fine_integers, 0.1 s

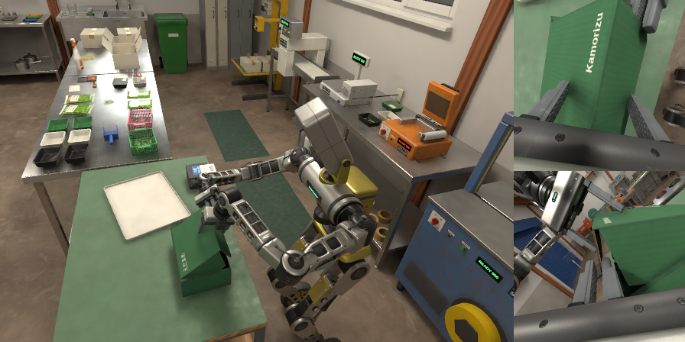R 477 -117 994, 1 100 0, 86 -1 -50, 9. L 508 -11 1010, 26 -29 -92, -96 1 -27, 82. Base. Camera 664 817 1880, -29 -76 -58, -94 33 5
47739,-11696,99441,-14236,-8070,-8199,948,50790,-1116,101010,21129,-22158,6197,8193,0,0,0

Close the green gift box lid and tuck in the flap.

49102,-14278,99475,-14967,-7943,-7834,972,50892,-1012,100906,21173,-22183,6231,8154,-4,-4,0
